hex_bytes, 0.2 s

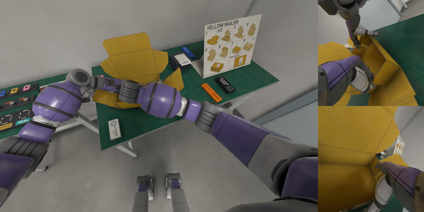R -40 471 342, 6 99 9, 57 -10 82, 96, tips 15 -37 105, 22 129 108, 4 131 108, -13 131 104. L -214 486 387, 1 92 39, -99 7 -13, 0, tips 15 -38 123, 21 -50 124, 4 -52 124, -12 -52 121. Base. Head -4 59. Camera 1316, 0 86 52, 100 0 0

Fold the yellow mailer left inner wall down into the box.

7DC82B80681E80D7FB0008008008008008008008008008008008008008117E78147E57A87A6FFF8008008008008008007FB8117FE7FE7F2808800800800800800
